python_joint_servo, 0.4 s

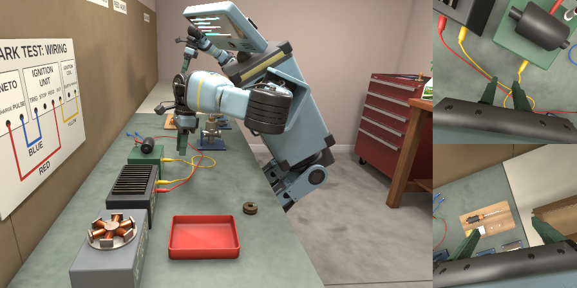R joints 157 81 -84 120 -78 109 -134, 403 -412 266, 30 -3 -95, -9 -100 0, 110. L joints 144 76 -104 135 93 -90 73, 390 332 90, 10 3 -99, 26 -97 -1, 32. Torso joints 318. Base. Camera 349 1191 436, -8 -93 -35, -100 7 4
right.servo_j([2.735, 1.414, -1.471, 2.100, -1.357, 1.896, -2.339])
right.gripper.move(0.110)
left.servo_j([2.520, 1.335, -1.809, 2.349, 1.621, -1.577, 1.267])
left.gripper.move(0.032)
torso.move(0.318)
base.move(0.000, 0.000, 0.000)

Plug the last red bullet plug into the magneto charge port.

left.servo_j([2.498, 0.981, -1.793, 2.350, 1.650, -1.503, 1.740])
